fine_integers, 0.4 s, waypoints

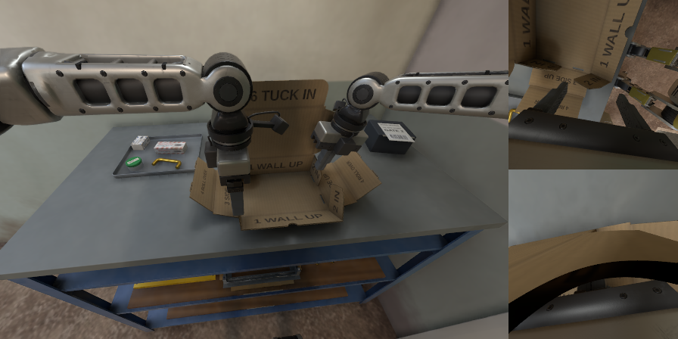R 487 -227 74, 10 18 -98, 3 -98 -18, 0. L 378 4 120, 0 0 -100, -100 -3 0, 90. Base. Camera 122 -8 406, 74 -7 -67, -10 -100 0
48746,-22675,7444,-29586,-302,-1509,0,37841,356,11958,-22550,21855,-20,8996,0,0,0

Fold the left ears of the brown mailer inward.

48856,-22751,6992,-29600,-271,-1460,500,39134,437,7462,-22227,22193,28,8996,-12,0,-2
